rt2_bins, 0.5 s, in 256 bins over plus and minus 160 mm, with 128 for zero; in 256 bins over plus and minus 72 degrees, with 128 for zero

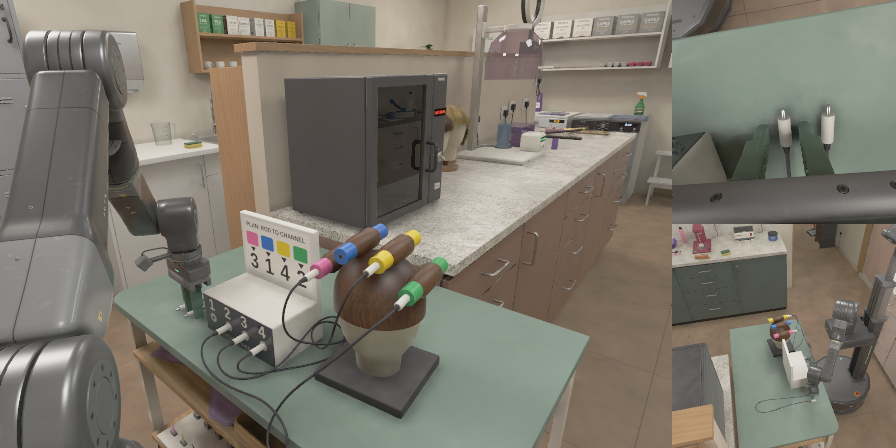R 432 442 833, 0 0 -100, 6 100 0, 28. Base. Camera 37 -359 1327, 70 63 -34, 67 -75 -3

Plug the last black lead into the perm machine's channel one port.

0 128 128 134 128 128 128 255 128 128 128
